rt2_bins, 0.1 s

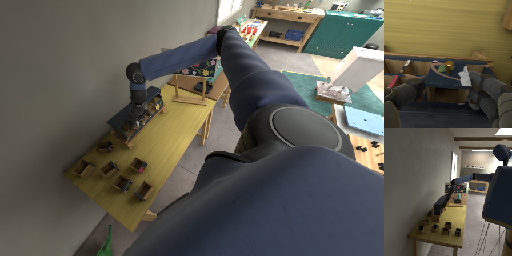R 753 -196 227, 38 12 -92, -29 96 0, 65, tips 0 -44 177, 15 43 178, -15 43 178. Base. Camera 111 -59 865, 43 -42 -80, -70 -71 0

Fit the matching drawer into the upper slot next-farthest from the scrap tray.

0 128 128 128 128 128 128 171 128 125 128 128 130 128 128 130 128 128 128 128
